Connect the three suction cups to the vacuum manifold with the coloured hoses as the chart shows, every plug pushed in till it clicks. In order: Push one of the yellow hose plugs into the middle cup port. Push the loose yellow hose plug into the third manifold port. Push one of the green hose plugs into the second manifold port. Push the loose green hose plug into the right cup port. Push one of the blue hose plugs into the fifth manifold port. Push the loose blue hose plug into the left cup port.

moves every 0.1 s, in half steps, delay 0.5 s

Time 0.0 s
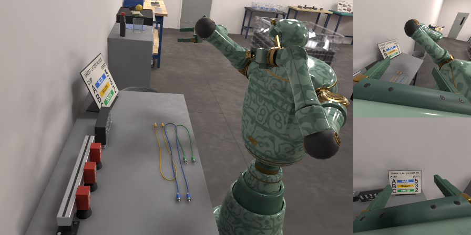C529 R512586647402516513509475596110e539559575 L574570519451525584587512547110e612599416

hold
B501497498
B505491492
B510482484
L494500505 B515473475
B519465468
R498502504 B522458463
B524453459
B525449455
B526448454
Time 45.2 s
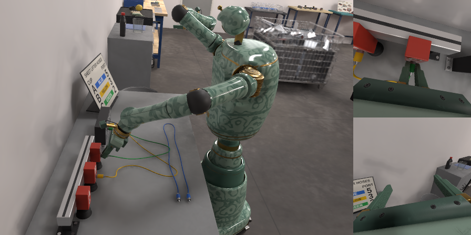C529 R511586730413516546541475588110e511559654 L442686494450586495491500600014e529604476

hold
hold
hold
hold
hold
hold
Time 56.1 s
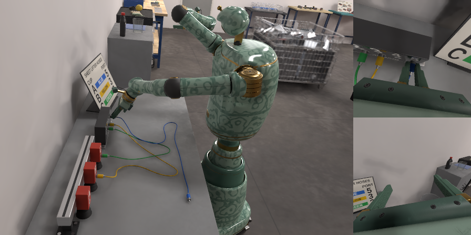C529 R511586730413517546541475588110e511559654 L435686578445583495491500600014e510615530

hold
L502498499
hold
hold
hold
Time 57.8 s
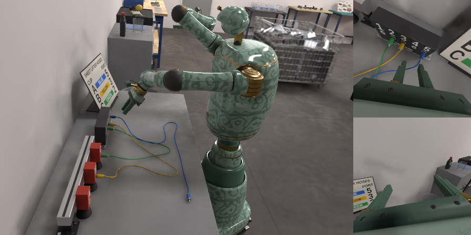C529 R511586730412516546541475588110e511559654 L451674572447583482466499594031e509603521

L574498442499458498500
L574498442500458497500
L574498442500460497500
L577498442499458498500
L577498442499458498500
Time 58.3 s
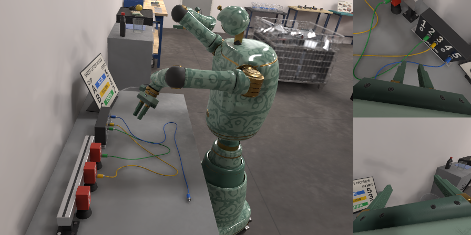C529 R511586730412516546541475588110e511559654 L472672557458583463432499573031e511597512

L575498444499458498500
L575498444499458498500
L575498447500460500500
L566498454500464500500
L552498463499470498500
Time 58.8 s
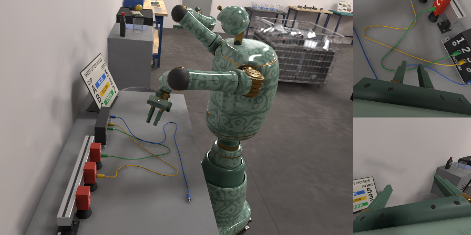C529 R511586730412516546541475588110e511559654 L490672544473583452412499548031e513596505

L531498478
L514498491499494498500
hold
hold
L500500500
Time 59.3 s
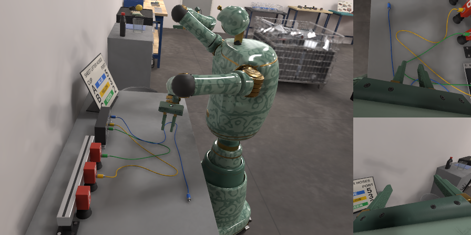C529 R511586730412516545541475588110e511559654 L508671530491584446401499515031e517598494

B500506503
B500518509
B500530516
B500541521
B500549526
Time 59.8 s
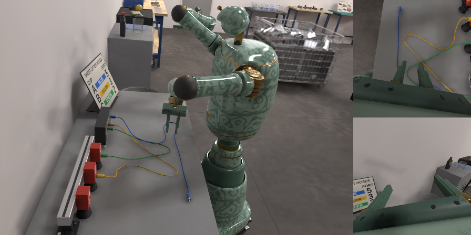C529 R511586730413516546541475588110e511559654 L512671527496583445400500508031e518598491

B500555528
B500556529
B500555529
B500551527
B500544522
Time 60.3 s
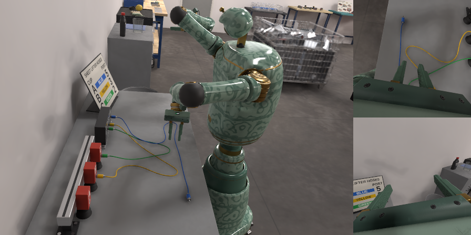C529 R505586712410516541536475590110e510559639 L517671509499583444400500503031e524598477

B500533517
L501498504500500500500 B500520511
hold
hold
hold
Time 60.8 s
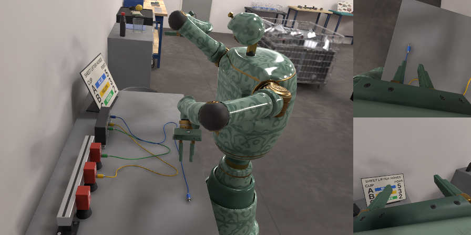C529 R496585671406516531527475593110e508559596 L529671471505583445400500492031e541598437

hold
hold
hold
hold
L500532503
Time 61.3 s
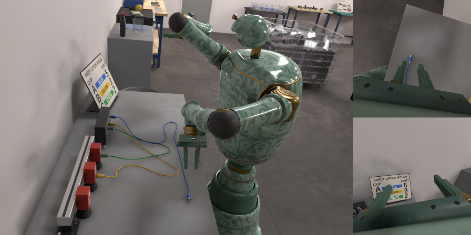C529 R495586665406517529525475594110e509559590 L532671465506583445401500490031e545598430

L501566502
L501580502
L500570503
L500542503
hold
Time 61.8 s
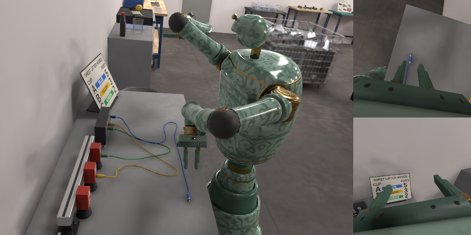C529 R495586665406516529525475594110e509559590 L532673465505583445401500490031e544600431

hold
hold
hold
hold
L502500499
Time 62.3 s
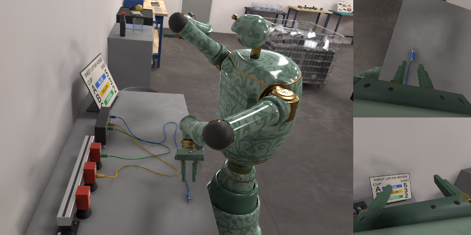C529 R495586665406517529525475594110e509559590 L532688466506583445401500490031e543610433

hold
L502498499
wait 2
L504516479500498500500
L504534458
L505546452
L504546458
L503536472
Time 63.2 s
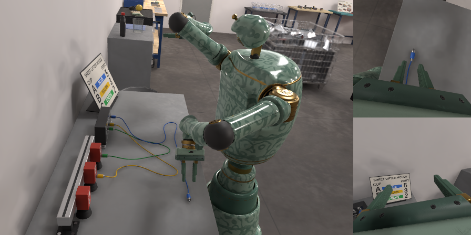C529 R495586665406516529525475594110e509559590 L532687466506583445401500490031e543610433

L503524485
hold
L500504497
L500500500
L500500500500500500469
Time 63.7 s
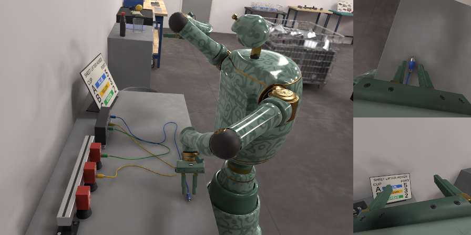C529 R495586664406516529525475594110e509559590 L533697456506583445401500489031e548614428

hold
hold
hold
hold
hold
L500484500
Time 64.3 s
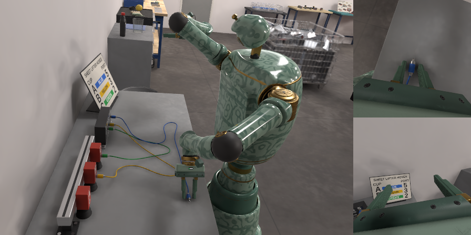C529 R495586665406516529525475594110e509559590 L533699455506583445401500489026e550616427

L500466500500502500500
L496450498500514500500
L489442496500526500500
L474440490500534500500
L460444483500538500500
L445456477498538501500
L437470474498538501500
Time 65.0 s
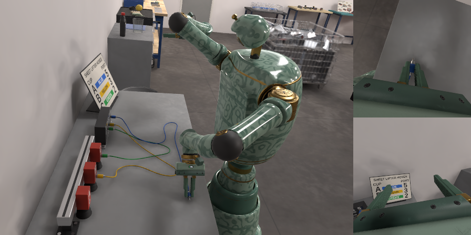C529 R495586665406516529525475594110e509559590 L533695455505584445400500491014e550611425

L432482473497538500500
L430490472500538500500
L429494473500538500500
L429494473501538502500
L430494474500538503500e516494487
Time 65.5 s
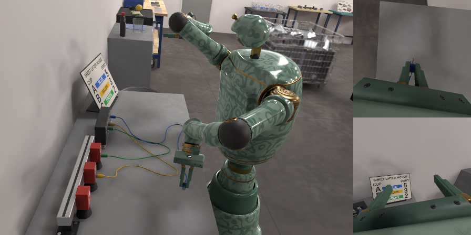C529 R495586665406516529525475594110e509559590 L525682452489584446402500519014e552600422

L432496473500540503500e517494486
L432496473500540500500
L430494474500538500500
L430494474501538502500
L431496476501538502500
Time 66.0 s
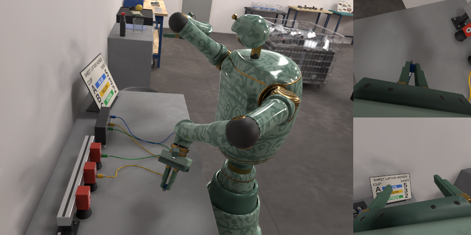C529 R495586665406516529525475594110e509559590 L506680444473584453414501551014e557597418

L433500477501538502500
L431504479500538500500
L431508482501538502500e489510509
L432514486501538502500
L433520490501538502500
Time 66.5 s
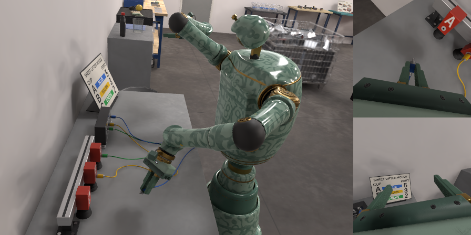C529 R495586665406516529525475594110e509559590 L488679437458584465437501578014e560597416

L435526493500538500500
L442528496500530503500
L452524498500520503500
L472516500501510502500
hold
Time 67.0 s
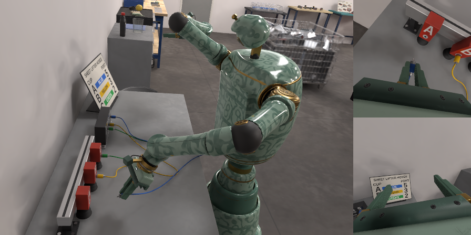C529 R495586665406516529525475594110e509559590 L470680432449584482467500594014e557600418

hold
hold
hold
hold
hold
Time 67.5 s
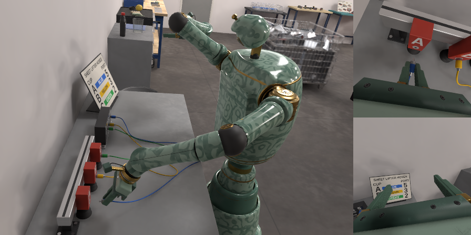C529 R495586665406517529525475594110e509559590 L456686430445583494490500599014e551608424

L503502500
hold
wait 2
L485494497499502498500
L471492496499504498500
L470494498499504498500
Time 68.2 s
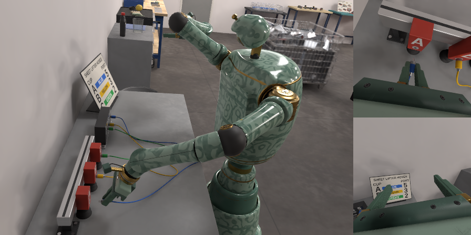C529 R495586665406516529525475594110e509559590 L456687430445583495489499599014e551608424

L476496499
L483498498500500500500
L486498499
L487498497
L486498499
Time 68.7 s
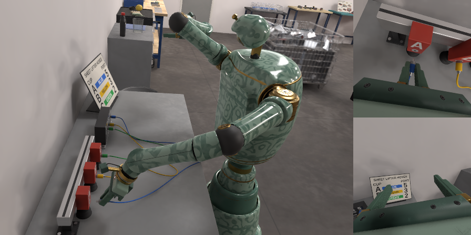C529 R495586665406516529525475594110e509559590 L454686430446584495491500600014e548609426

L486498499
L483498498
L483498498
L483498498
hold
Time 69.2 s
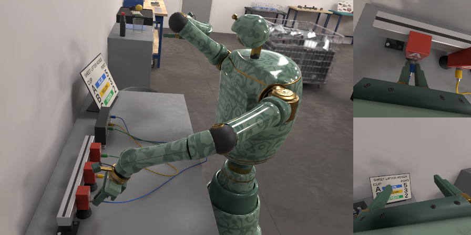C529 R495586664406516529525475594110e509559590 L449686429447584496492500600014e545612431

hold
L497496500
L506496501
L506496501
L506496501
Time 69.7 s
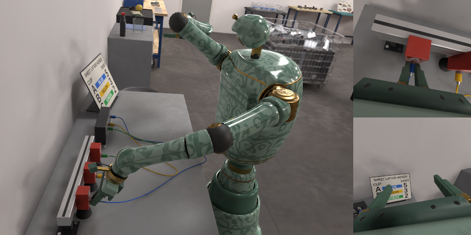C529 R495586665406516529525475594110e509559590 L447686429447585496492500600014e543614434

hold
hold
L504496502500500500516
hold
hold
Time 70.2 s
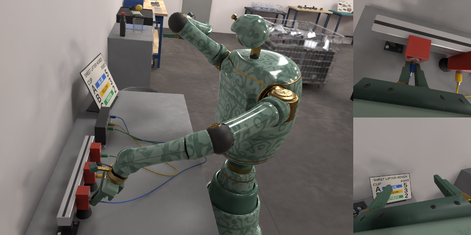C529 R495586664406517530525475594110e509559590 L447686429446584495492500600014e544613433

hold
L503498500
L511484501
L524466504
L539446510
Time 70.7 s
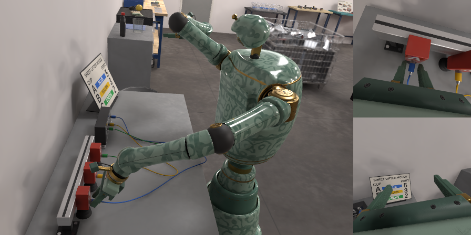C529 R495586665406516529525475594110e509559590 L447686429446584495492500600030e544613432

L550434521
L559432534
L562440550e540436467
L562448560e529446479
L561456569e523456487
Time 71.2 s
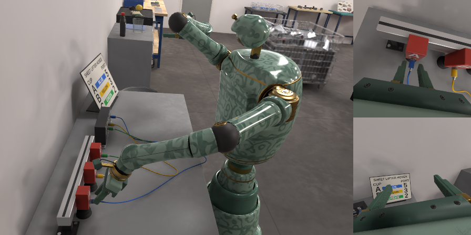C529 R495586665406516529525475594110e509559590 L451681430446584495492500600030e546609429

L561460572e522460489
L561460572
L561460574
L559464573
L551468562
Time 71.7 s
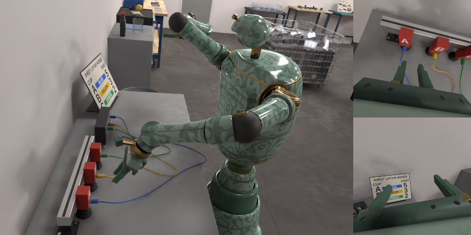C529 R495586665406516529525475594110e509559590 L466666441446584495491500600030e556593419

L539474548
L523486528
L509496511
hold
hold
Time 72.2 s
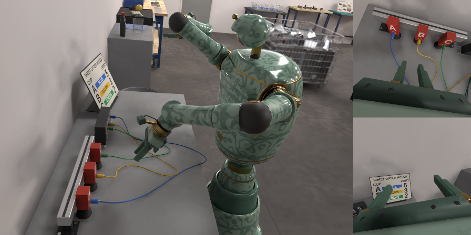C529 R495586665406516529525475594110e509559590 L481656460446584495492500600030e561584418

hold
hold
hold
hold
hold
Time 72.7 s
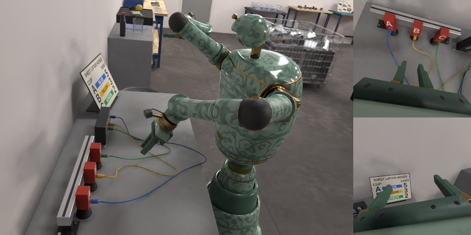C529 R495586664406516529525475594110e509559590 L485654465446584495492500600030e561582418

hold
hold
hold
hold
hold
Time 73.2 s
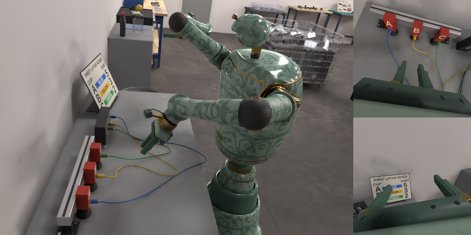C529 R495586665406516529525475594110e509559590 L485654465446584495492500600030e561582418

hold
hold
hold
hold
hold
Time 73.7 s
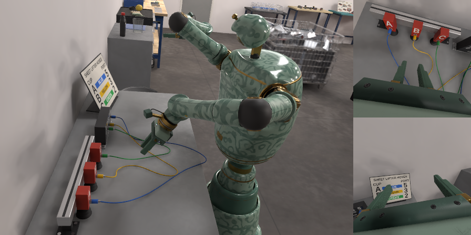C529 R495586665406516529525475594110e509559590 L485654465446584495492500600030e561582418

done
